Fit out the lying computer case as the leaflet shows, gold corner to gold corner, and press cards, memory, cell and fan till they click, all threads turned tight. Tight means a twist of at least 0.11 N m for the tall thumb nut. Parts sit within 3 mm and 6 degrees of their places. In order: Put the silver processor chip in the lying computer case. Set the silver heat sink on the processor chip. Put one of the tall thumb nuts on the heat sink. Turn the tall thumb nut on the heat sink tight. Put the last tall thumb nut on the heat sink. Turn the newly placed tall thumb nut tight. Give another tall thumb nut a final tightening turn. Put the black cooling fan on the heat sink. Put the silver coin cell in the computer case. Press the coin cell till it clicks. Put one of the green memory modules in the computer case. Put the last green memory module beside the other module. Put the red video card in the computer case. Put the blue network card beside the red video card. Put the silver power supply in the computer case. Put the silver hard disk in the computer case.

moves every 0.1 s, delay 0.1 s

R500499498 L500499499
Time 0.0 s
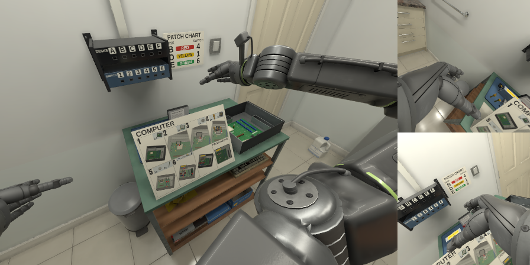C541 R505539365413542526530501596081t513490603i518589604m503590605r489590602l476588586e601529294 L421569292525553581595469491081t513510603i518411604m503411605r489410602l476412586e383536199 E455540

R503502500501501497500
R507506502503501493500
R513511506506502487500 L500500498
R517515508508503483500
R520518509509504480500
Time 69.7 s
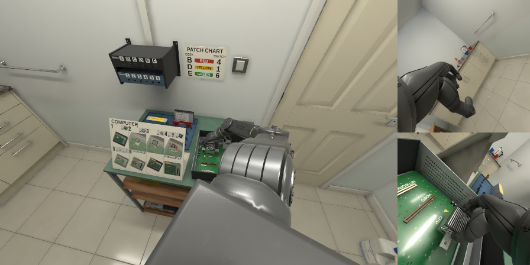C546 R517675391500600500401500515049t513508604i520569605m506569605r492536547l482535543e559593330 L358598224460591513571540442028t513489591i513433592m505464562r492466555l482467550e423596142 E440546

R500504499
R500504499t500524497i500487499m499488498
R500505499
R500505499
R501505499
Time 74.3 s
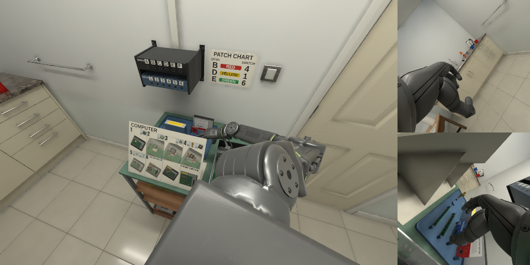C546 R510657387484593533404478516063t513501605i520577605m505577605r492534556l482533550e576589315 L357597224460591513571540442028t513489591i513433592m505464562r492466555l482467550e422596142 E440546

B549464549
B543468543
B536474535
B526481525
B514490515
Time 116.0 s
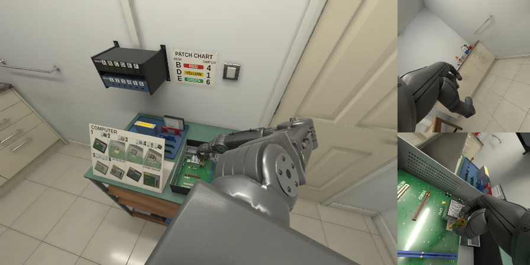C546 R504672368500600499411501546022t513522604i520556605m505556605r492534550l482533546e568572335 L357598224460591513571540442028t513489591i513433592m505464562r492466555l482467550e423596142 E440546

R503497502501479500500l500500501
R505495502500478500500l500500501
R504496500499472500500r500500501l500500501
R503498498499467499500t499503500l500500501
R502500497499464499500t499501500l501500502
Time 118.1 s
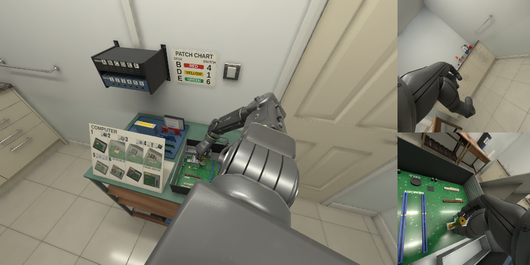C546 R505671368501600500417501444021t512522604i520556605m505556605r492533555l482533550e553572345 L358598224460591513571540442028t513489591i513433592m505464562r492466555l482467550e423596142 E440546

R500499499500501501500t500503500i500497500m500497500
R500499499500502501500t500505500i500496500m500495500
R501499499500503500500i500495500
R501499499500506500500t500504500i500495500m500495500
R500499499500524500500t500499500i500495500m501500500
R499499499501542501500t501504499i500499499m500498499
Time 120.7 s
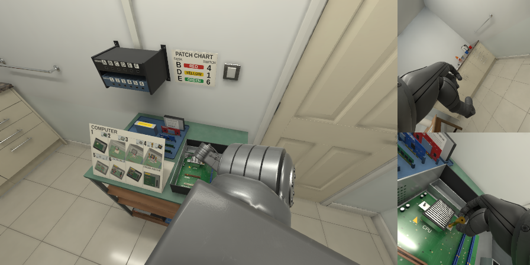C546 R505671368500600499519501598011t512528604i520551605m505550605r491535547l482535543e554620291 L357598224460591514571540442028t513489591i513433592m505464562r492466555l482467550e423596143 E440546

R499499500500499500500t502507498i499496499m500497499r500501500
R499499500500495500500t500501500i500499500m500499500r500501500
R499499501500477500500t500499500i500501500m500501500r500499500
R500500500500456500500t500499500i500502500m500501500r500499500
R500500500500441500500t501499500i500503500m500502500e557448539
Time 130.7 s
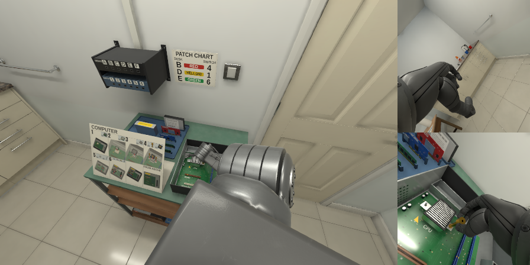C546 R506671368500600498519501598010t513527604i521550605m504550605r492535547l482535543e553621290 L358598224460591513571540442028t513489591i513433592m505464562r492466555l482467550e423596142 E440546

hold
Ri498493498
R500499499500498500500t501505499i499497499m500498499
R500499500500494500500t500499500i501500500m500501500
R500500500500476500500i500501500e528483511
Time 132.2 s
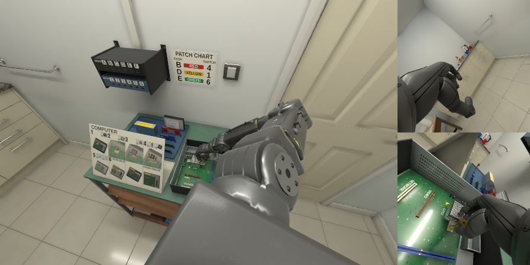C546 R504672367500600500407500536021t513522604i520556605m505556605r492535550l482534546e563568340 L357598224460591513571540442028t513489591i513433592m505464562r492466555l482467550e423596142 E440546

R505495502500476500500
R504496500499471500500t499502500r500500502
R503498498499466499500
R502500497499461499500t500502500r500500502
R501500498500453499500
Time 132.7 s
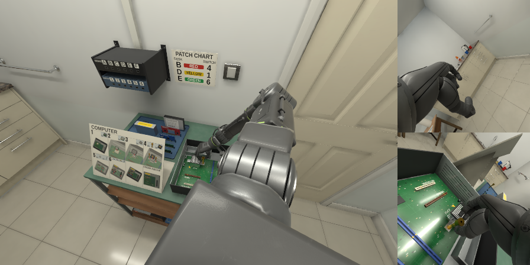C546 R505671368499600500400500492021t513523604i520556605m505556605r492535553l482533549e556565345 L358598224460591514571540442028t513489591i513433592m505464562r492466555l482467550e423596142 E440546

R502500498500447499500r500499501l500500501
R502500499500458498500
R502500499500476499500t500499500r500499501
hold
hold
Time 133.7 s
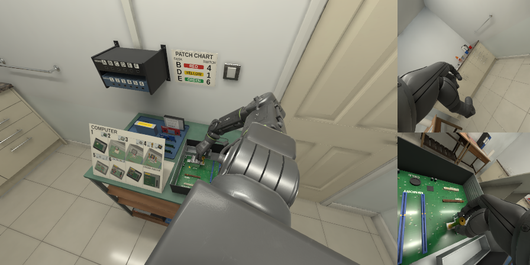C546 R505671368501600500416501446015t513525605i520552606m505552605r492534555l482533550e552572345 L358598224460591513571540442028t513489591i513433592m505464562r492466555l482467550e423596142 E440546

R500499499500524500500t500499500i500494500m500495500
R499499499500542501500t500503499i500499499m500499499
R501499499500549500500t501509498i499498499m500498499l500500499
R501499499501545500500t502514496i499497498m500497498r500500498l500500498
R501499499500540500500t503514496i499496499m500496498
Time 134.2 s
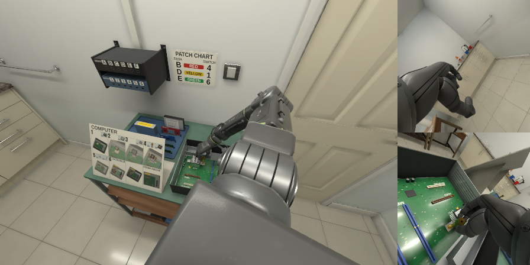C546 R505671368500600500400500494012t511526604i520550605m505550605r492534554l482533549e556565345 L358598224460591513571540442028t513489591i513433592m505464562r492466555l482467550e423596142 E440546

R500500499500536500500t503514496i499494498m499495497r500500497l501500498e510494496
R499500498500531500500m499495498l501500498
R499500497500527499500r500500498
R500499498500525500500t504514496i499496499r500500498l500500498
R502498499500525500500e549558439
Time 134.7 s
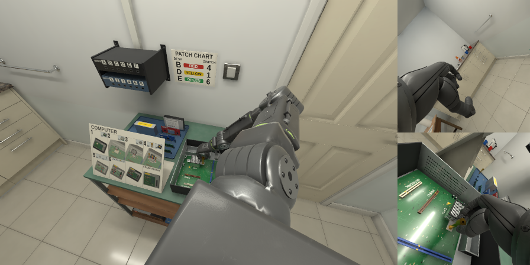C546 R504672368501600499408501539011t509525604i519548605m505549604r492533551l483533546e565568338 L357598224460591513571540442028t513489591i513433592m505464562r492466555l482467550e423596142 E440546

R502498499500531500500t507514496i500498499r500500498l500500498
R501498499501542500500
R501499500501554500500e494597404
R500499500501562500500i499495499r499501499l500501499
R500499499501565500500
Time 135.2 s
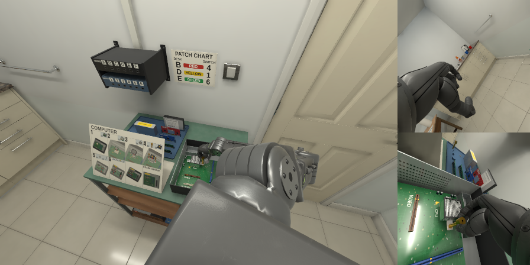C546 R505671368501600498449502586011t512527604i520550605m505550605r492533549l482533544e571604303 L357598224460591513571540442028t513489591i513433592m505464562r492466555l482467550e422596142 E440546

R499499499501566500500e434564445
R499499499501558499500
R499499499501538499500i499493497r500501499l500501499
R499499499501518499500
hold
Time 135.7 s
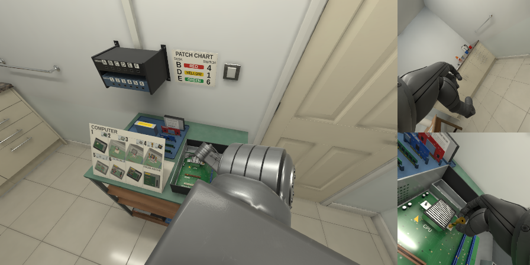C546 R506671368500600499519501598011t512527604i520550605m505550605r492535548l482535543e551622288 L358598224460591513571540442028t513489591i513433592m505464562r492466555l482467550e423596142 E440546

hold
hold
R499499500501499500500t502507498i499496499m500496498r500501500
R499499500501495500500t500501500i500499500m500499500r500501500
R499499500500476500500t500499500i500501500m500501500r500499500
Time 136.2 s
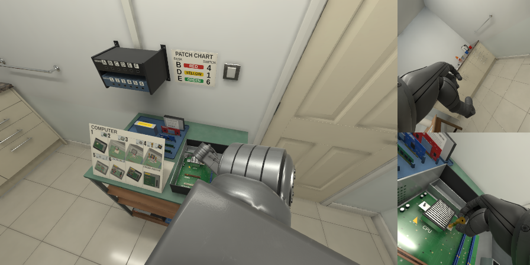C546 R505671368500600499518501598012t512526604i520551605m505550605r492535547l482535543e551622288 L357598224460591514571540442028t513489591i513433592m505464562r492466555l482467550e423596143 E440546

R499499500500456500500t500499500i500502500m500502500r500499500e549469523
R500499500500441501500t501498500i500502500m500502500
R501499499500437501500t501498500i500503500m500502500
R502500499500435501500t500497500i500503500m500502500
R501500499499437501500t500499500
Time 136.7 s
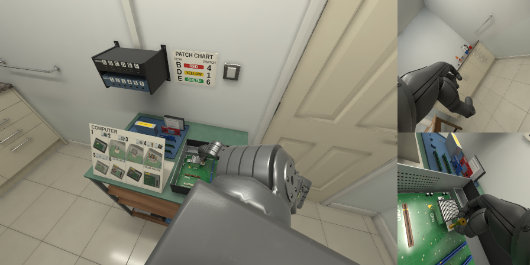C546 R505671368501600500443501582018t513523605i520554605m505554605r492535548l482535543e572602305 L357598224460591514571540442028t513489591i513433592m505464562r492466555l482467550e423596143 E440546

R501499500499450501500i500502500m500502500r500500503l500499501
R501498501500465501500r500499503l500498504
R500499501500476501500m501501500r500499506l500499503
R499500500500480501500e450440561
R502498502500481500500l500500501
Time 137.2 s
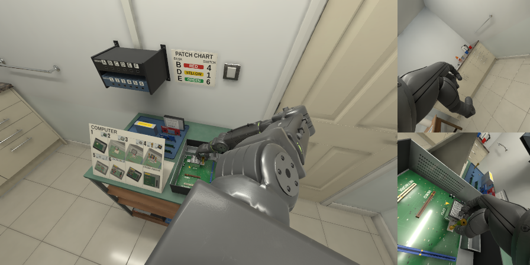C546 R504672368500600500408500538021t513522605i521556605m505556605r492533553l482533546e565569338 L357598224460591513571540442028t513489591i513433592m505464562r492466555l482467550e423596142 E440546

R504496502500481500500l500500501
R505495501500478500500r500500501l500500501
R503497498500472500500l500500501
R501499497499467500500l500500501
R501500497499463499500l501499502
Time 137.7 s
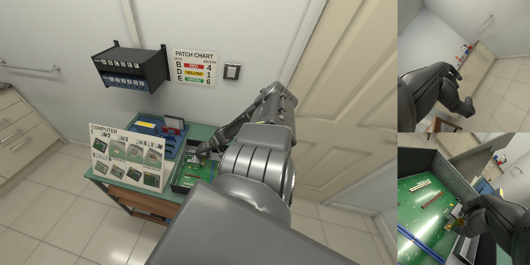C546 R505671369499600501400499502021t513522605i521556605m506556605r492533555l481533548e556564345 L358597224460591514571540442028t513489591i513433592m505464562r492466555l482467550e423596142 E440546

R501501498500455499500
R502500498501448499500
R502500499500459499500
R502500499500477498500
R501500499500492499500
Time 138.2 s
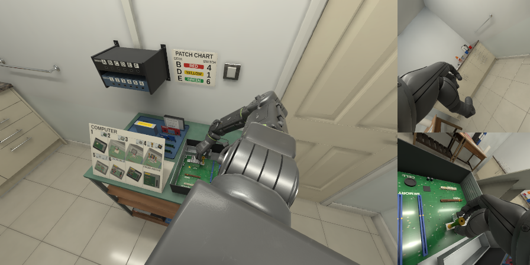C546 R505671368501600500416501446021t513523605i521556605m506556605r492533555l482532549e553572345 L358597224460591513571540442028t513489591i513433592m505464562r492466555l482467550e423596142 E440546

hold
Ri499500500r500500501l500500501
Rt500503500i499497500m500497500
R500499499500501500500t500505500i500495500m500494500
R500499499500502500500t500505500i500495500
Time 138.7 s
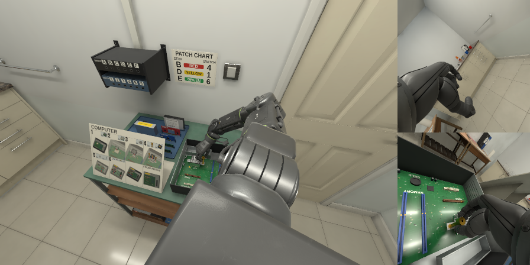C546 R505671368501600500417501444016t513525605i520554605m506553606r492533556l482532550e552572345 L358597224460591513571540442028t513489591i513433592m505464562r492466555l482467550e423596142 E440546

R500499499500503500500t500501500i500494500m500494500
R501499499500506500500i500494500m500499500
R500499499500522500500t500506498i500498499m500498498
R500499499500540501500t501511497i499497498m499496498r500500498l500501498
R501499499500548501500t501514496i499497498m499495498r500500497l501500498
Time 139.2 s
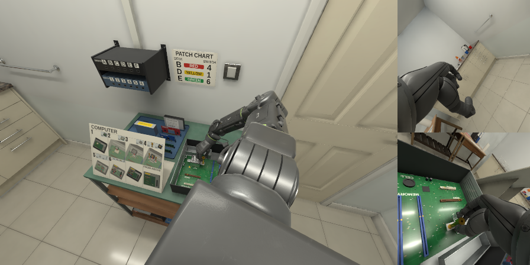C546 R505671368501600500406501465012t512525605i520550605m505549605r492533555l482533550e555569345 L358597224460591514571540442028t513489591i513433592m505464562r492466555l482467550e423596142 E440546

R501499499500544500500t502515496i499496499l501500498
R500499499501539500500i499496499m500496498r500500497l501500498
R499499499501535500500i499495498l500500498e508493497
R499500498500531500500r500500498l500500498
R499501497499528499500r500500498l500500498
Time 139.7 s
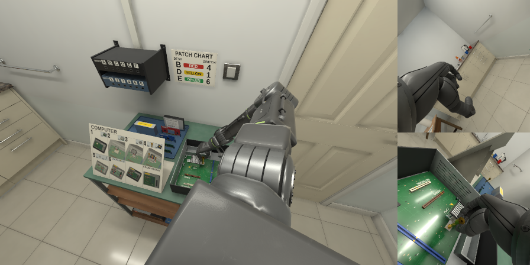C546 R505671368500600500403500523011t511526605i520549605m505549605r492533551l483533546e558564344 L357598224460591514571540442028t513489591i513433592m505464562r492466555l482467550e423596142 E440546

R500500498500526500500e541535463
R502498499500526500500t505515496i499498500m500497499r500500498l500501498e548549447
R502498500501529500500t508515496r500501498
R501498500501540500500
R500499500501551500500i499496498m500495498l500501499
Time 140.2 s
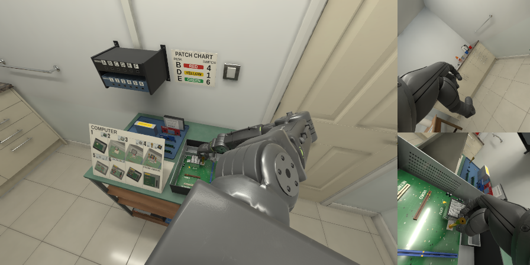C546 R505672368501600498421502562011t512526605i520550605m505550605r492534548l482534544e574584322 L357598224460591513571540442028t513489591i513433592m505464562r492466555l482467550e423596142 E440546

R500499500501560500500e479595409
R499499499502564500500t504513496i499495498r499501499
R499499499502566500500e441568442
R498499499501561500500
R498499499501542500500
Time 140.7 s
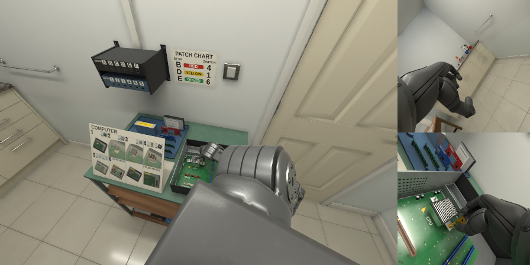C546 R506671368500600498501502600011t513527605i520551605m505550605r491535548l482535543e559618292 L357598224460591513571540442028t513489591i513433592m505464562r492466555l482467550e423596143 E440546

hold
R499499500501507499500
Rt502512496i499493498m500494497r500501499
hold
hold
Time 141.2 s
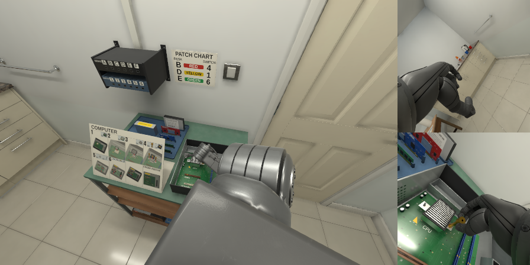C546 R505671368500600499520501598011t513527605i520551605m505550605r491535547l482535543e552621290 L357598224460591514571540442028t513489591i513433592m505464562r492466555l482467550e423596143 E440546

R499499500500499501500t501508498i499495499m500496499
R499499500500494501500t501502500i500499500m500499500
R499499500500476501500t500499500i500501500m500501500
R499499500501456500500t500499500i500501500m500501500e547468522
R500499500501441500500t500498500i500502500m500502500
R501499499500436501500t501498500i500503500m500502500
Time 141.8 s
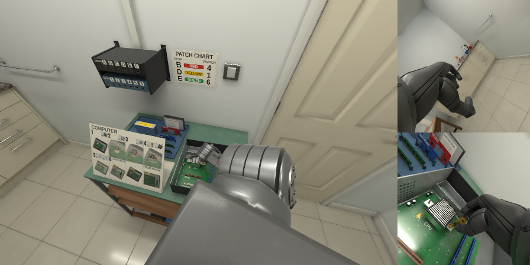C546 R505671368501600499488501599015t512525605i520552606m505553606r491536547l482535543e565613296 L358598224460591514571540442028t513489591i513433592m505464562r492466555l482467550e423596143 E440546

R501499499500435501500t501497499i500504499m500503499e543416576
R501499499500437501500
R501499500500450501500t500498500i500501500r500500501l500500501e494409590
R501499501499464501500t499500500r500498505l501498502
R499500501500475501500r500499504l500499504
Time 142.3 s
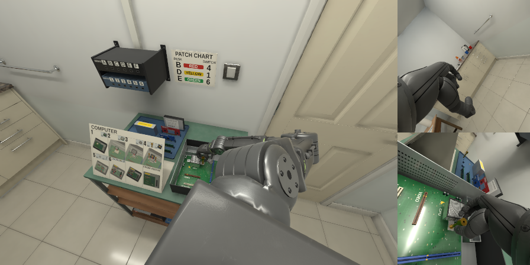C546 R504672367501600500415501553022t513522604i520556605m505556605r491535548l482535543e572577329 L357598224460591514571540442028t513489591i513433592m505464562r492466555l482467550e423596142 E440546

R500499501500478500500l500499503
R501498501501479500500r500500502
R505495503501479500500l500500501
R504496501500474500500r500500502l500500501
R503497498499467500500l500500501
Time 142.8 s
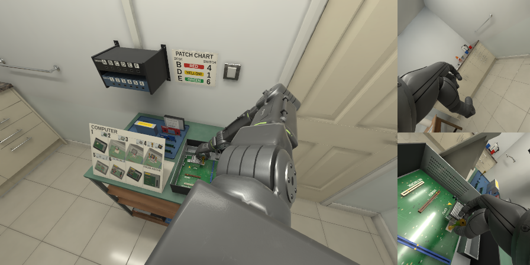C546 R505671369500600501402500522022t513521605i520556605m505556605r492534552l482533547e557563345 L358598224460591513571540442028t513489591i513433592m505464562r492466555l482467550e423596142 E440546

R502499497499462499500r500500502l501500501
R502500497499455499500l501500501
R501501498500447499500l500500501
R502501498500454499500r500500501l500500501
R502500499500471499500l500500501
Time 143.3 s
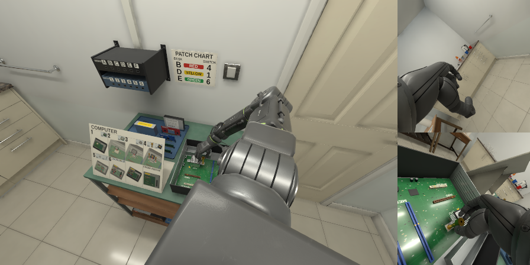C546 R505671368500600500409500459021t512522604i520556605m505556605r492534554l482533549e553571345 L358598224460591513571540442028t513489591i513433592m505464562r492466555l482467550e423596142 E440546

hold
hold
hold
hold
R500500499500501500500t500505500i500495500m500496500
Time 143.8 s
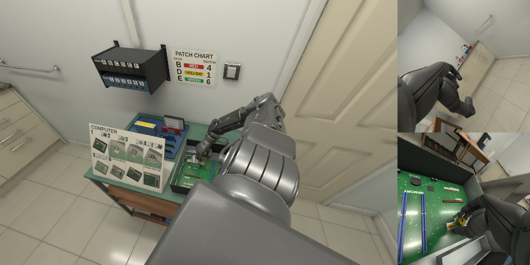C546 R505671368500600500417500444021t512522604i520556605m505556605r492534555l482533550e552572345 L358598224460591514571540442028t513489591i513433592m505464562r492466555l482467550e423596142 E440546

R500500499500502500500
R500500499501503500500i500495500m500496500
R500499499501507500500t500499500i500494500m500496501
R500499499500524500500i500499500m500496501
R500499499500542501500m500495500
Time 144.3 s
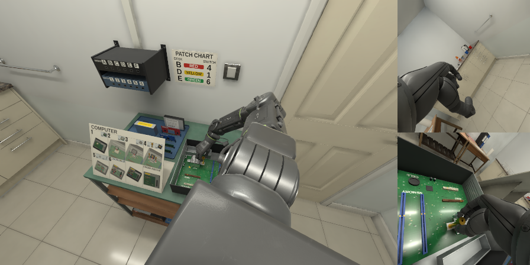C546 R505671368501600501414501449014t512524605i521550606m505551606r492534555l482533550e553571345 L358598224460591514571540442028t513489591i513433592m505464562r492466555l482467550e423596142 E440546

R501499499500548500500i499501499m500494499
R502499499500544500500t501506499i499495499m500498499
R501499499500539500500t501511497i499493498m500497497r500500498l501500498
R501500499500535500500t502512497
R500501498500531500500m499496498r500500498e515503491
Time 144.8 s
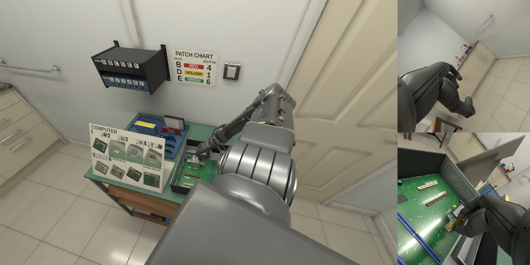C546 R505671368500600500401500510011t511524604i520549605m506548605r492534554l482533549e557563345 L358598224460591513571540442028t513489591i513433592m505464562r492466555l482467550e423596142 E440546

R500501497500527499500t504510498m499497499r500500498l500500498
R501500497500525500500t504509498i499496499m500498500r500500498
R503498499500525500500t506512498r500500498l500500498e551557439
R503498499500529500500t505512497i500499500m500497499r500500498l500501498
R502498499501540500500t505511497r500500498
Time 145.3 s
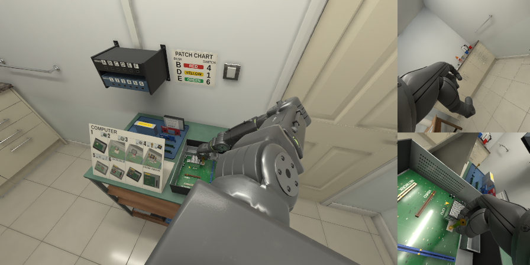C546 R504672368501600499412501548011t511524605i520547605m505548605r492534551l482533546e573579327 L357598224460591513571540442028t513489591i513433592m505464562r492466555l482467550e423596142 E440546

R501499499501552500500i499496499r500500498l500501498e498595405
R501499500501561500500
R500499500501564500500i498494498m500494497r500501498
R500499499501566500500
R499499499501561499500
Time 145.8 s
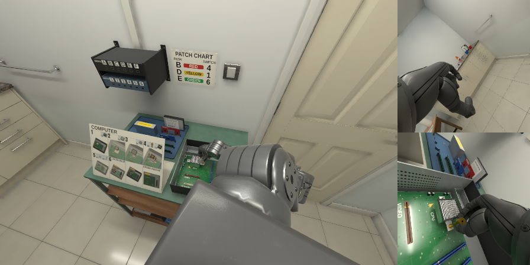C546 R505671369500600498472502596011t513526604i520549606m505549605r492534548l482534544e562615293 L357598224460591513571540442028t513489591i513433592m505464562r492466555l482467550e423596143 E440546

R499499498501543499500
hold
Rt502508498m500495499r500501499l500501499
Rm500494498
hold
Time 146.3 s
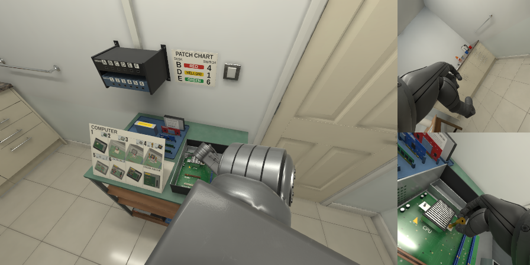C546 R506671368500600499519501598011t513526604i520550606m506550606r492535547l482535543e550623287 L358598224460591513571540442028t513489591i513433592m505464562r492466555l482467550e423596142 E440546

R500499499500500500500
hold
hold
hold
R499499499501499500500t501506498i499494498m499495498
R499499499501495500500t500502499i500498499m500498499
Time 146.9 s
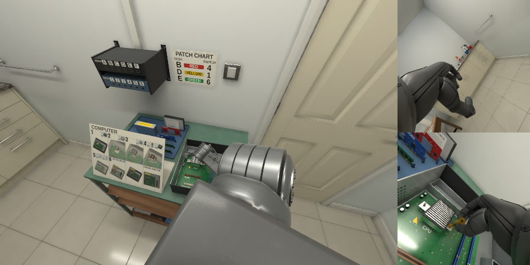C546 R506671368500600498519501598011t513526604i520550606m506550606r492536547l482535542e550623287 L358598224460591514571540442028t513489591i513433592m505464562r492466555l482467550e423596142 E440546

R499499499501477500500t500499500i500501500m500501500
R499499499501456501500t500499500i500501500
R499499499500441501500t500498500i499501500m500502500
R500500499500436501500t500497500i499502500m500502500e562436557
R500500500500435501500t500496500i499504499m500503499
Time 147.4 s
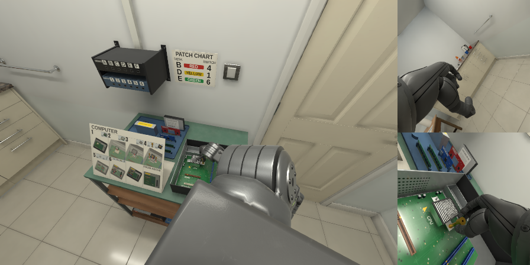C546 R505671368501600499460501591017t513524604i520552606m506553606r492536547l482535542e568610298 L357598224460591514571540442028t513489591i513433592m505464562r492466555l482467550e423596143 E440546

R500500499500437501500t500498500m500503499
R500499500500451501500t500501500i500502500e505415585
R500498501500467501500t500501500i501503500m500502500r500500502l500499503
R498499499499478502500i501501500m500501500r500499503l500499502
R498500499500482501500r500499506l501498505
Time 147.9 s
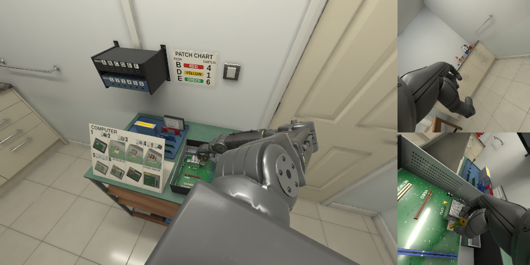C546 R504672367501600499411501545022t513522604i520557605m506557605r492535549l481535544e571577330 L357598224460591513571540442028t513489591i513433592m505464562r492466555l482467550e423596142 E440546

R501499501501484500500r500499505l500499502
R504496504501485499500l501498503
R505495502500484500500
R503497499499480500500t498502500r500500502
R502499497499474500500l500500501
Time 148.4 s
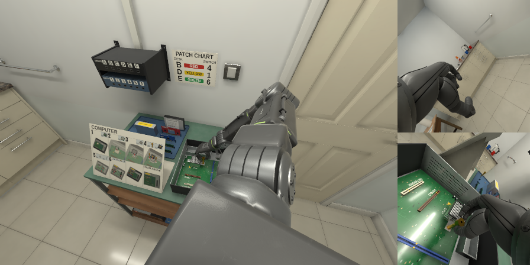C546 R505671369500600501402500521022t513522604i520557605m506557605r492534554l482532548e557563345 L358598224460591513571540442028t513489591i513433592m505464562r492466555l482467550e423596142 E440546

R501500497499468499500
R502500497499464499500t500501500
R501500498500456499500l500501501
R501500498500448499500
R502500499500457499500
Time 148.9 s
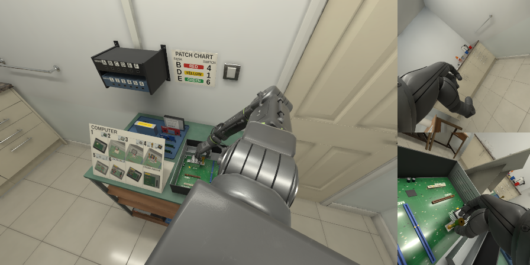C546 R505671368500600500407500464022t512522605i520557605m506557605r492534555l482533550e554569345 L358598224460591514571540442028t513489591i513433592m505464562r492466555l482467550e423596142 E440546

R503500499500475499500
hold
Rm500499500
hold
Rt500502500i500498500m500498500
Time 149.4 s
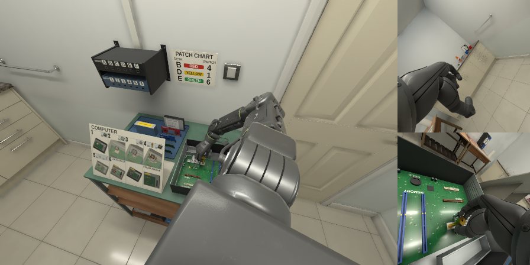C546 R505671368501600500417501444021t513523605i520556605m506556605r492534555l482533550e552572345 L358598224460591514571540442028t513489591i513433592m505464562r492466555l482467550e423596142 E440546

R500500499500501500500t500505500i500495500m500495500
R500500499500502500500t500505500i500495500
R500499499500503500500t500505500i500494500m500495500
R500499498500504500500t500499500i500494500m500495500
R500499499500519500500t500503499i499499499m500499499
R499499499501539501500t501509497i499498498m499498498r500500499l500500499
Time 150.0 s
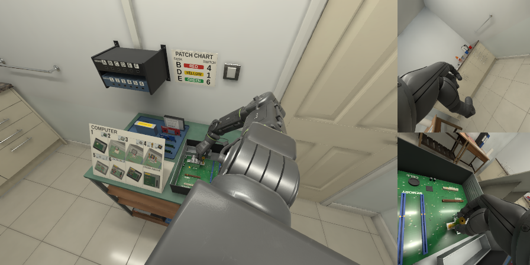C546 R505672368501600500415501448013t513524605i521550606m506550606r492534555l482533550e553571345 L358598224460591513571540442028t513489591i513433592m505464562r492466555l482467550e423596142 E440546

R500499499501548500500t501514496i499498498m499497498r500500497l500500498
R501499499500546500500t501513497
R500499499500540500500t503512497l501500498
R499499499500536500500t503510497i499496499m500497499r500500498l501501498e510494496
R499500498500532500500t504510497r500500498
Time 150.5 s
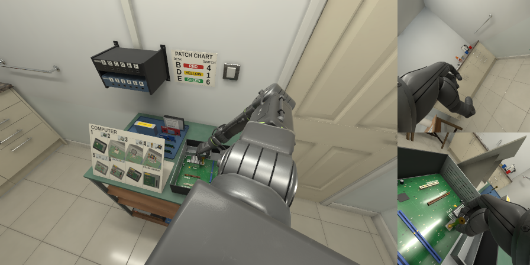C546 R505672368500600500400500509011t511526605i520551605m505549604r492534552l482533547e556564345 L357598224460591513571540442028t513489591i513433592m505464562r492466555l482467550e423596142 E440546

R499500497500528500500m500498499r499500498l500500498
R500499498500526500500i500498500r499500498l500500498e542534462
R501498499500526500500
R502498499500529500500i500500501r500501498l500500498
R501498499501540500500
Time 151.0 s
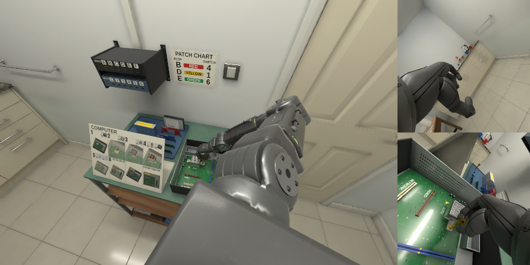C546 R504672368501600499413502548011t510526604i520549605m505550604r491534549l482534545e572578329 L357598224460591513571540442028t513489591i513433592m505464562r492466555l482467550e422596142 E440546

R500499499501551500500t505511497i499498499r500501498l500501499e502595405
R500499500502561500500
R500499500502564500500
R499499500501566500500e439567442
R499499499501561500500
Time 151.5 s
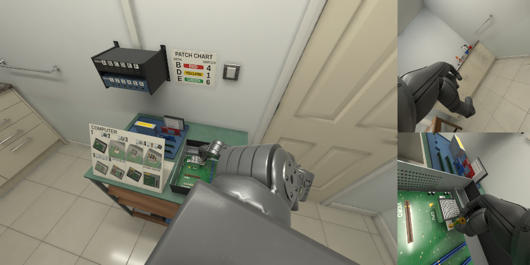C546 R505672368500600499472502596011t513527604i520551605m505551605r492535547l482535543e563614294 L357598224460591513571540442028t513489591i513433592m505464562r492466555l482467550e423596143 E440546

R498499499501542500500
Rt503509498i500495499m500495498r500501499
R499499500501507499500
hold
hold
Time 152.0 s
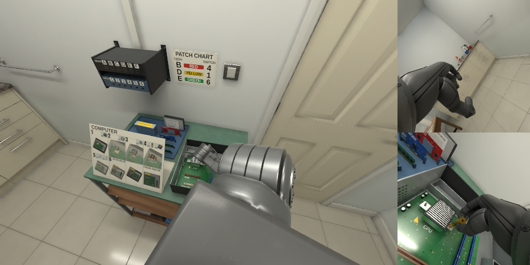C546 R505672368500600499519501598011t513527605i520551606m505551605r492536547l482535543e551622288 L357598224460591514571540442028t513489591i513433592m505464562r492466555l482467550e423596142 E440546

hold
R499499500500499500500t502506499i499497499m500496499
R499499500500494501500t501502500i500499500m500499500
R500499500500476501500t500499500i500501500m500501500
R500499500500456501500t500499500i500501500m500501500e549468523
